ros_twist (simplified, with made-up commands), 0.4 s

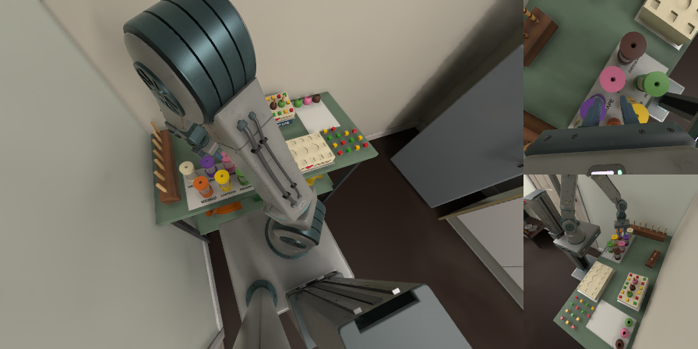R 430 157 154, 11 -23 -97, -81 -58 5, 33. Base. Camera -15 127 733, 45 -17 -88, -35 -94 0

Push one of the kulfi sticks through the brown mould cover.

twist: {linear: {x: 0.144, y: 0.187, z: 0.012}, angular: {x: 0.13, y: 0.16, z: 0.57}}
gripper: {position: 0.033}
cmd_vel: {linear: {x: 0.000, y: 0.000}, angular: {z: 0.000}}
